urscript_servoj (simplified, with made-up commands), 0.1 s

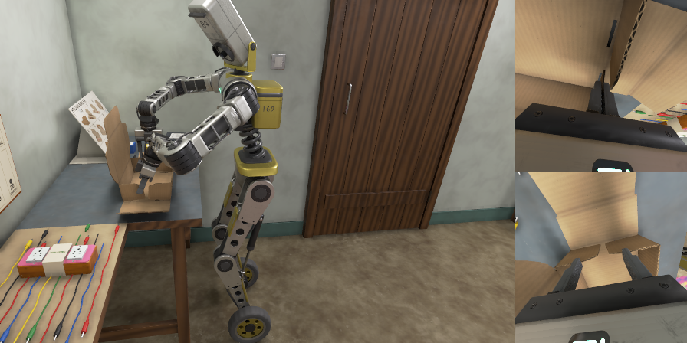R joints 76 34 -93 104 76 -82 -19, 409 -108 91, 0 0 -100, -100 -1 0, 73. L joints 60 45 -89 117 39 -76 79, 420 152 51, 40 0 -92, -1 100 0, 3. Torso joints 450. Base. Camera 192 1317 657, -17 -89 -41, -99 16 5
right: servoj([1.3340, 0.5908, -1.6281, 1.8123, 1.3333, -1.4346, -0.3349])
right: rq_move(85)
left: servoj([1.0477, 0.7893, -1.5567, 2.0452, 0.6745, -1.3301, 1.3778])
left: rq_move(249)
set_torso([0.450])
set_base([0.000, 0.000, 0.0000])

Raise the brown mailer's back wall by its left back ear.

right: servoj([1.3154, 0.5351, -1.6520, 1.7711, 1.3143, -1.4120, -0.3119])
right: rq_move(82)
left: servoj([1.0470, 0.7829, -1.5576, 2.0311, 0.6861, -1.3254, 1.3694])
left: rq_move(245)
set_torso([0.449])
